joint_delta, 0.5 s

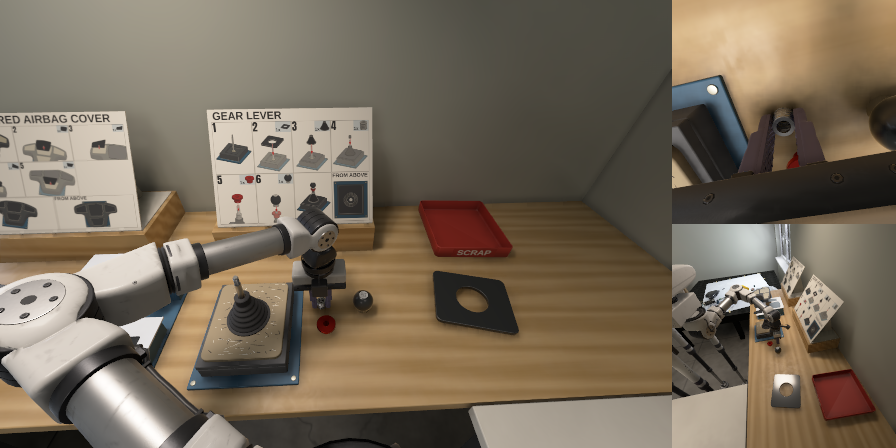R joints -75 99 97 122 85 79 -57, 636 106 18, 0 -1 -100, 20 -98 1, 21. Torso joints 614. Base. Camera 255 13 577, 76 12 -63, 15 -99 0

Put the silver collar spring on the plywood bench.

R500500501500501500500524 B500500500
